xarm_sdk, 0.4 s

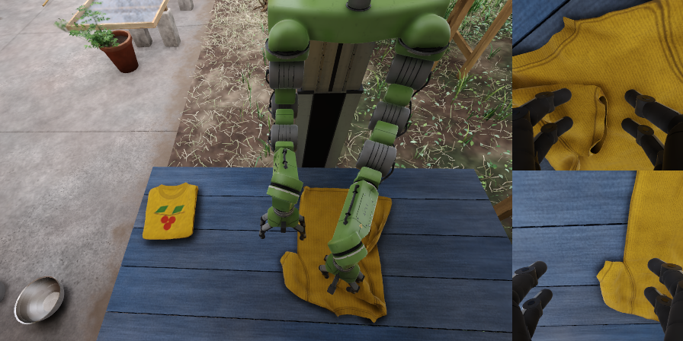R 539 -206 929, 9 0 -100, 1 100 0, 112, tips 18 -64 147, 18 64 147, -18 64 147, -18 -63 147. L 658 -17 846, 8 13 -99, -52 -84 -15, 59, tips 19 37 147, 18 -37 147, -18 -37 147, -18 37 147. Base. Camera 837 -229 1750, -55 -8 -83, -5 100 -6
right.set_servo_cartesian([538.5, -206.5, 929.0, -180.0, 5.0, 179.7])
right.set_gripper_position(757)
right.move_thumb(18.3, -64.2, 146.8)
right.move_index(18.4, 64.2, 146.7)
right.move_middle(-18.4, 63.8, 146.6)
right.move_ring(-18.4, -63.5, 146.6)
left.set_servo_cartesian([657.8, -17.1, 845.7, -171.2, -0.1, -31.9])
left.set_gripper_position(396)
left.move_thumb(18.8, 37.4, 146.8)
left.move_index(18.4, -37.3, 146.7)
left.move_middle(-18.4, -37.1, 146.8)
left.move_ring(-18.4, 37.3, 146.5)
base.move(0.0, 0.0, 0.0)

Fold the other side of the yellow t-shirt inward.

right.set_servo_cartesian([538.6, -206.6, 928.9, -179.9, 5.0, 179.7])
right.set_gripper_position(759)
right.move_thumb(18.3, -64.0, 146.8)
right.move_index(18.4, 64.5, 146.7)
right.move_middle(-18.4, 64.3, 146.5)
right.move_ring(-18.4, -63.8, 146.5)
left.set_servo_cartesian([651.4, -23.9, 867.2, -174.0, -0.1, -29.6])
left.set_gripper_position(400)
left.move_thumb(18.8, 37.7, 146.8)
left.move_index(18.4, -38.1, 146.5)
left.move_middle(-18.4, -38.2, 146.5)
left.move_ring(-18.4, 38.1, 146.3)
